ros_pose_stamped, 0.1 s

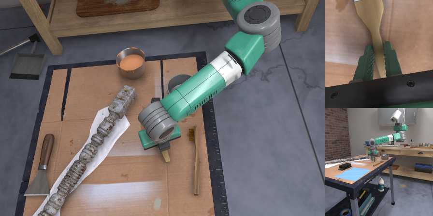R 506 -202 829, -20 -6 -98, -29 96 0, 17. Camera 896 -127 1664, -52 -7 -85, 4 99 -10
pose: {position: {x: 0.5060, y: -0.2016, z: 0.8288}, orientation: {x: 0.147, y: -0.984, z: 0.014, w: 0.104}}
gripper: {position: 0.0172}

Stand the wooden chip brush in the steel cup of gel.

pose: {position: {x: 0.5060, y: -0.2017, z: 0.8295}, orientation: {x: 0.144, y: -0.984, z: 0.014, w: 0.104}}
gripper: {position: 0.0000}
